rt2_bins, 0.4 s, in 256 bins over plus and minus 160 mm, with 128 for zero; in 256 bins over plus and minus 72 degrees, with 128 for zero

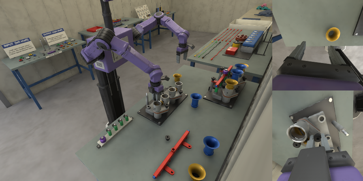R 520 -128 111, 1 1 -100, -97 26 0, 25. L 467 380 169, 0 0 -100, -27 -96 0, 78. Base. Camera 953 -807 781, -54 60 -59, 79 61 -10

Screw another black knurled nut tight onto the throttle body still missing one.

0 128 128 128 129 128 128 147 128 128 128 128 128 128 43 128 128 128
